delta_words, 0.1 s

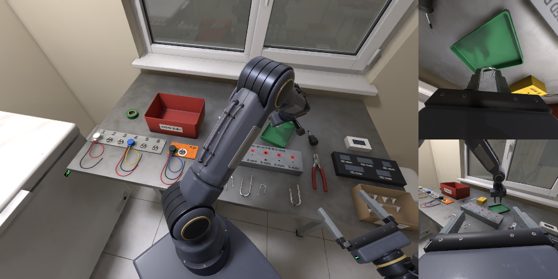R 356 488 159, -31 7 95, 92 -22 32, 110. L 316 619 579, 6 89 45, -93 21 -30, 33. Camera 695, 0 79 61, 100 0 0

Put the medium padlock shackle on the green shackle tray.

R right 0 tipaway 0 L right 12 down 17 near 5 tipaway 4 cw 6 tipleft 6 close 33
